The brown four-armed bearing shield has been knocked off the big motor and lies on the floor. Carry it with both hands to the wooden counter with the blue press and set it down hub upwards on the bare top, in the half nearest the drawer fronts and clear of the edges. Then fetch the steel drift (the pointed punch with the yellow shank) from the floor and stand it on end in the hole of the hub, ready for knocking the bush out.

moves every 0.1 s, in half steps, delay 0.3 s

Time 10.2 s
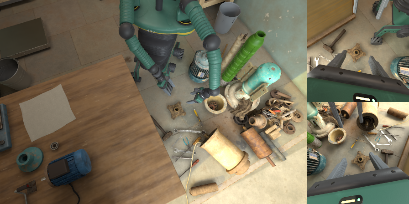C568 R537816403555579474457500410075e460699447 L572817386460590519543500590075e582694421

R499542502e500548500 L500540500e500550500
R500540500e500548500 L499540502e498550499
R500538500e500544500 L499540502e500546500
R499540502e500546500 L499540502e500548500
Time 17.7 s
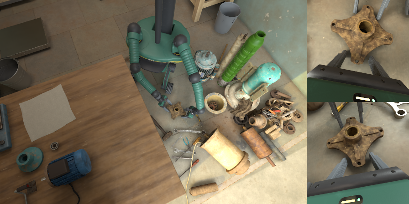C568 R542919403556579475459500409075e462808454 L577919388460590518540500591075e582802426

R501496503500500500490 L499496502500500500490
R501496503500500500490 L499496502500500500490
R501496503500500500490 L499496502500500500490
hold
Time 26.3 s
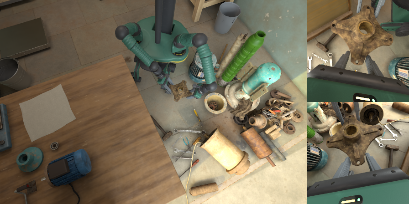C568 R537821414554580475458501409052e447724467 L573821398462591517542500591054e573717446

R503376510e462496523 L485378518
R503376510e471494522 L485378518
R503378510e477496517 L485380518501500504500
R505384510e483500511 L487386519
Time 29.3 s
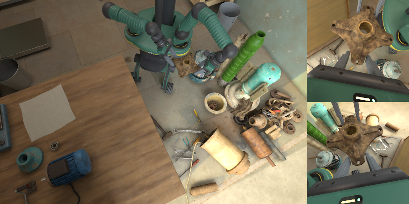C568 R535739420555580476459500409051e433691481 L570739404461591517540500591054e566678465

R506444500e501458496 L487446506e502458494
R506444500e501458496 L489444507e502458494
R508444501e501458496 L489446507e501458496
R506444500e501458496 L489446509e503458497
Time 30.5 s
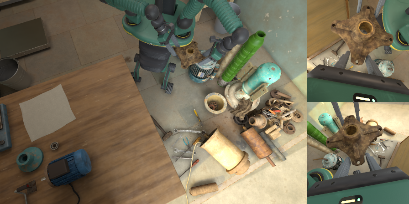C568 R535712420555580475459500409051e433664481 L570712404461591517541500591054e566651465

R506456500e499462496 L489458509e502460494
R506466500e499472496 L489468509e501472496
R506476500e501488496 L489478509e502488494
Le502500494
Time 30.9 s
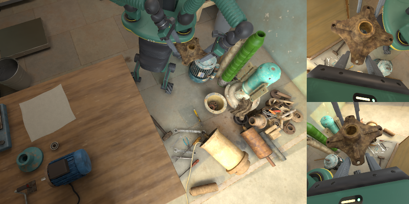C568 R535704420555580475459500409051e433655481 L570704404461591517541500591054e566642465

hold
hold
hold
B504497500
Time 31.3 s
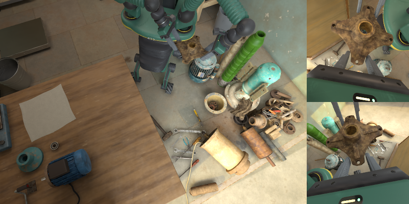C568 R535701420555580476459500409051e433652481 L570701404461591517540500591054e565638465

B513491499
R503486497498500495500 B525483498
B536475497
L478486503 B544470496
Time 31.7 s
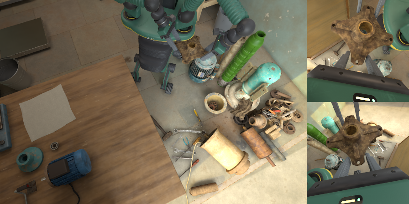C568 R535701420554580475459500409051e432652481 L570701404461590517540501591054e565638465

L481486506 B547468496
B546468496
B541472496
B533478497
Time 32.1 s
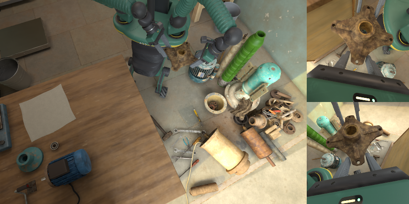C568 R517701407554580475458500409051e417652471 L552701391462591517541500591054e550638454

B523486498
B510494499
hold
hold
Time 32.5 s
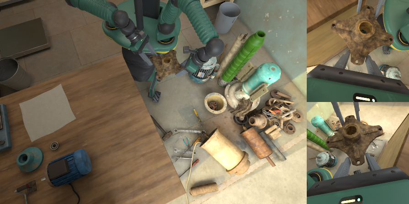C568 R499701394554580475457501410051e400652459 L534701378462591518542500591054e532638440

hold
hold
hold
R506486502
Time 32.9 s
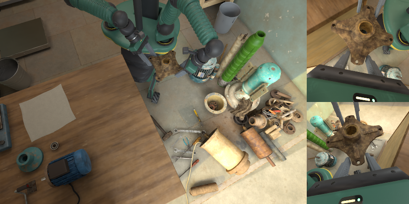C568 R499701394554580474457500410051e398651457 L534701378461591518542500591054e530638438

hold
hold
hold
R485488495 L468488502
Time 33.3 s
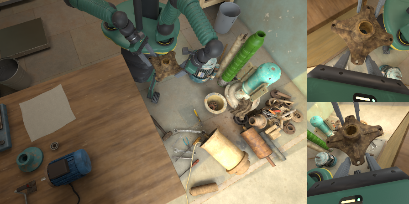C568 R499701394554580474457500410051e398652457 L534701377462591518542500591054e530638438

R460488486 L442488497
R431490478498498495500 L415490490501500503500
R414490472498496495500 L397490486501498504500
R402490470498496495500 L388490482501498504500
R400492470498496495500 L383490483500498506500
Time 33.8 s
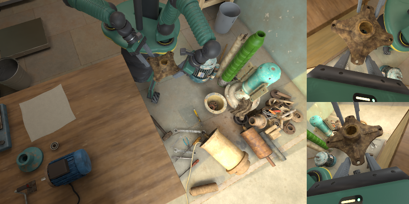C568 R494701393554580474457500410051e395653457 L529701376462591518542500591054e529638438

R399492467497494497500 L383490483500496506500
R399492467499494497500e460538501 L383490483500496506500
R399494467499494496500e466536501 L383490483499496508500
R399494467498494495500 L383490483499496508500
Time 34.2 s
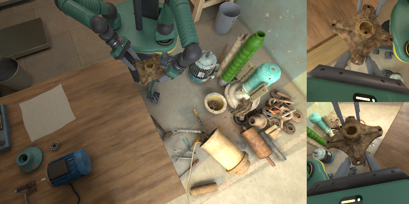C568 R474701387555580476460500408051e382660459 L510702371462591517539499592054e524638438

R397494467499496496500 L381490482497496508500
R397492467499496496500 L381488482498496506500
R399494467499496496500 L381490482497496508500
R399494467499496497500 L381490482497496508500
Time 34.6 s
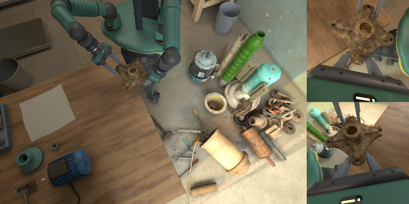C568 R451702379557580479466500406051e375668459 L488703366461591516534498594054e519640434

R400496470 L381492482
R400502470 L382496480497500508500
R406514472499502496500 L386508480
R416528475 L396522483
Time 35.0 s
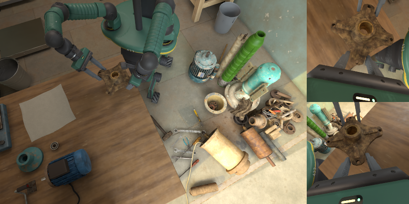C568 R429702372558580482471500404051e372675456 L466704360461591514530498595054e512643428

R441538482 L421532490
R470540490 L448534497
R492530497 L472524503
R504518501 L483514507
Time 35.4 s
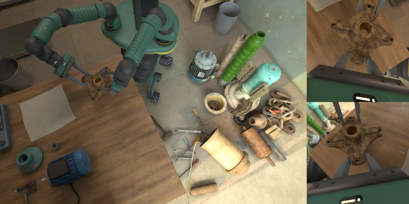C568 R407707366558579483472500404051e373680452 L444708355461591513529498596054e502652418

R510504501 L489500509
hold
hold
hold
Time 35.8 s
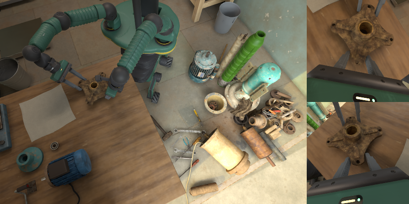C568 R401716365558580482471500404051e370684452 L438717353461591513529499596054e500655416

R511492499 L490486509
R511496499 L490490509
R511500499 L491494507
R512500502 L491494507
R512502502 L490498509
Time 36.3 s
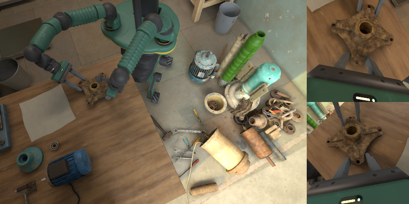C568 R401717365558580482471500404051e370685452 L438718353460591513529499596054e500655416

R511504499 L490502509
R501496503499500502500 L502496501500500500500
hold
hold
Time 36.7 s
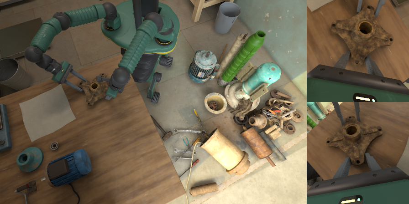C568 R401718365558579481471499404051e369686452 L438719353460591512529500596054e500654416

hold
hold
hold
R499498502 L506498502
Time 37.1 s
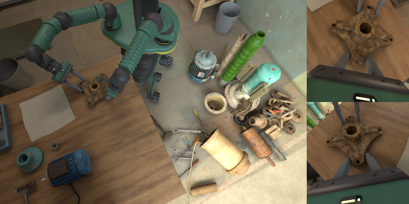C568 R401718365557580481471499404051e369686452 L438719353460591512529500596054e500655416

R497500503 L508500501
hold
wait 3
R501500503502500501490 L502498501500500500500
hold
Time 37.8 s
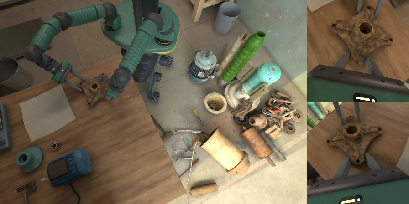C568 R401718365558579481471498404050e369686453 L438719353459590512529500596054e500655416

hold
hold
R501500503502500501522 L504498501500500500518
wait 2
R503498503500500500500
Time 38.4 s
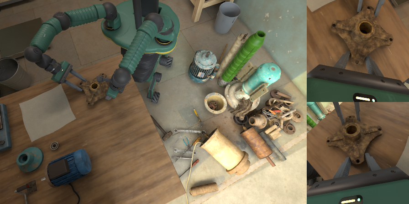C568 R401718365558579481471498404050e369686452 L439719353459590513529500596054e500655415

R503498503
hold
hold
hold
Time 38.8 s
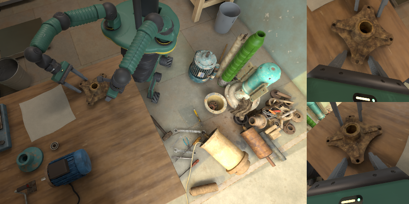C568 R401719365558579481471499404071e369686453 L439719353459590513529500596072e500655416

hold
L503498503498500499500
hold
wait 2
R502484501 L504476501
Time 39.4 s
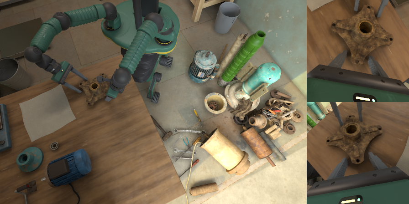C568 R401719365558579481471499404071e369686453 L439719353459590512529500596072e500654416

R502468501 L506450500
R502448501 L512420502
R501436504 L522404503
R499428510 L554404504500498500500
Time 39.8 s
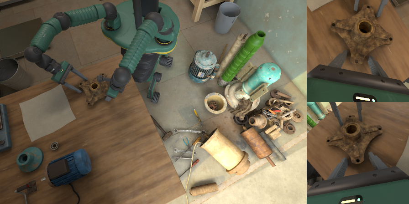C568 R401718365558579482471499404072e369686452 L439718353459591512529501596072e500654416

R492424516500502500500 L589418505500496500500
R483428526500508500500 L616444508500492500500
R470436536500516500500 L630470509499488502500
R461448546498526499500 L635484508499482502500
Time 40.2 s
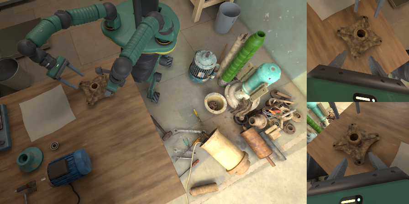C568 R400706366558579481471499404072e374680450 L444700353459591511529501596072e502653417

R455458550498534499500 L633488506499478502500
R452464553499538497500 L633490506497472503500
R452466553499540497500 L634492504497468503500
R451466555499542497500 L635498507495464502500
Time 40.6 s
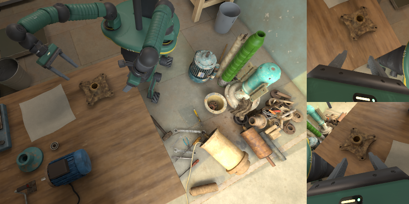C568 R394693372555579475460498408072e371674458 L470692355457590507520502598072e514644426

R451464555499542497500 L635508508495460502500
R451464555499540497500 L631520512494460504500
R450466553501540498500 L628532515496460505500
R450466553501540498500 L621548518497460503500
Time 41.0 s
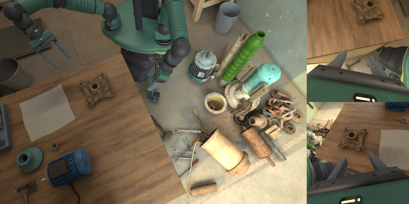C568 R384686383546578459435498424072e363669480 L498691356455589494497505600072e522638437

R449466554499540497500e519472579 L614562520495460502500
R449464556498538499500e523474574 L605576526495460502500
R449466556500536500500e523478561 L596586529494460504500
R452466553501526498500e518488544 L583598531494460504500
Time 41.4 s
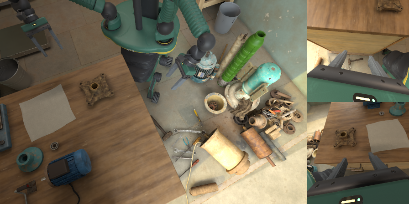C568 R373680394533578446415499447072e363664498 L524698359455587478468508594072e526635446

R458470549501516498500 L574606532495460502500
R474480531 L565610533495458502500
R492492512 L557612532497458503500
L552616533496460505500
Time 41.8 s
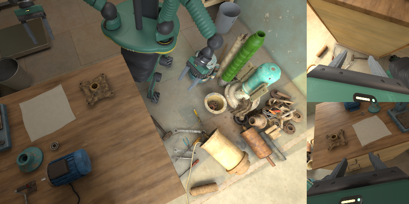C568 R362673405520577439405500469072e368660512 L544717364461584462442510581072e528634450

L551618535494460504500
L553618537495460502500
L551616537497460503500
L551616535496458505500
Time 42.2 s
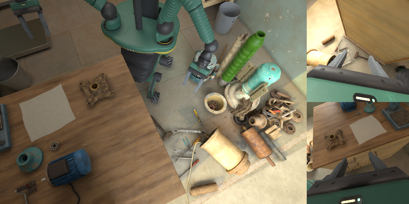C568 R358671409518577439404500472072e368660513 L556741371471581449421510560072e532636447

L551616535494458504500
L551616535492460504500
L551616535492460504500
L554616533495458502500
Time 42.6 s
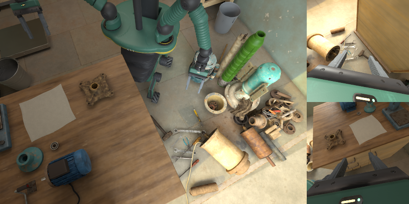C568 R358671409518577439404500472072e368660513 L567766378485578440406508534072e545643436

L554616533495458502500
L554616533492460504500
L551616535492462504500
L551614535495466502500
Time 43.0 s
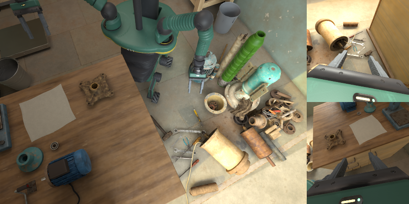C568 R359671409518577439404500472072e368660513 L577791386500576435400505505072e564663424

L552614533495470502500
L550616532495476502500
L548614533496480501500
L543602530496486499500
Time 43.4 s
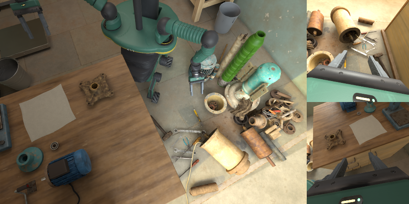C568 R359671409518577439404500472072e368660513 L588817394516574435402502478072e578690420

L538588524498492499500
L530566519498496499500
L521544514
L511522506
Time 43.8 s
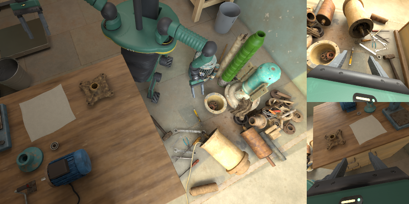C568 R359671409518577439404500472072e368660513 L598841402524573436407500464072e585716426

hold
hold
hold
hold
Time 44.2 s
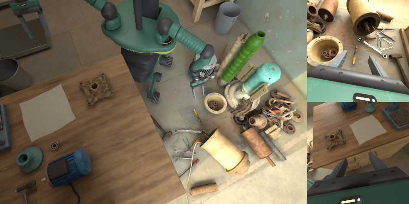C568 R359671409518577439404500472072e368660513 L602852405525573436407500463072e586727430

hold
R499498504 L499496497
hold
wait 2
R499500502 L500500500
